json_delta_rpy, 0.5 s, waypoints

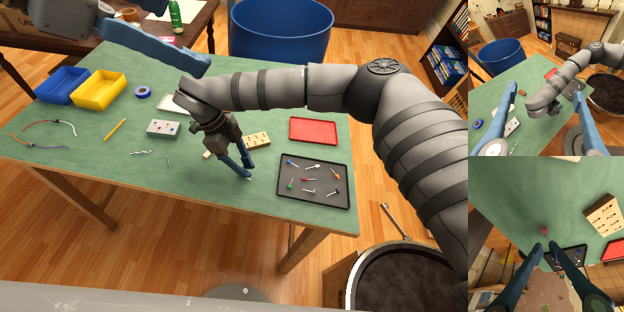R 444 -4 53, -14 -48 -86, 96 -29 0, 14. L 418 109 427, 56 -61 -56, -81 -55 -22, 124. Camera 94 5 578, 60 4 -80, 7 -100 0

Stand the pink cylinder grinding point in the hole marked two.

{"right": {"position": {"x": 0.2, "y": -1.0, "z": -36.7}, "rotation": {"roll": 0.3, "pitch": 0.0, "yaw": -0.9}}}
